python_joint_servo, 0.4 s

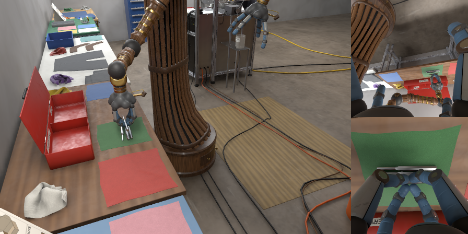R joints -58 -40 114 81 36 -98 32, 169 -872 911, 0 1 -100, 4 -100 -1, 10, tips 0 -15 176, 15 -4 175, -3 15 176, -16 3 176. L joints -1 84 -82 80 101 -89 -111, 561 -263 1240, -29 -18 -94, 94 -22 -25, 195, tips 0 110 179, 146 0 157, 0 -110 179, -146 0 157. Torso joints 532. Base. Camera 984 -1693 1599, -46 73 -51, 86 51 -3
right.servo_j([-1.015, -0.692, 1.985, 1.414, 0.635, -1.712, 0.556])
right.gripper.move(0.010)
right.move_thumb(0.000, -0.015, 0.176)
right.move_index(0.015, -0.004, 0.175)
right.move_middle(-0.003, 0.015, 0.176)
right.move_ring(-0.016, 0.003, 0.176)
left.servo_j([-0.020, 1.459, -1.428, 1.388, 1.755, -1.549, -1.934])
left.gripper.move(0.195)
left.move_thumb(0.000, 0.110, 0.179)
left.move_index(0.146, 0.000, 0.157)
left.move_middle(0.000, -0.110, 0.179)
left.move_ring(-0.146, 0.000, 0.157)
torso.move(0.532)
base.move(0.000, 0.000, 0.000)

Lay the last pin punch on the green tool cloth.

right.servo_j([-1.064, -0.705, 1.991, 1.353, 0.640, -1.664, 0.565])
right.gripper.move(0.000)
right.move_thumb(0.000, -0.009, 0.172)
right.move_index(0.005, 0.000, 0.169)
right.move_middle(0.000, 0.004, 0.169)
right.move_ring(-0.005, 0.000, 0.170)
left.servo_j([-0.021, 1.459, -1.428, 1.387, 1.755, -1.549, -1.935])
left.move_index(0.146, 0.000, 0.158)
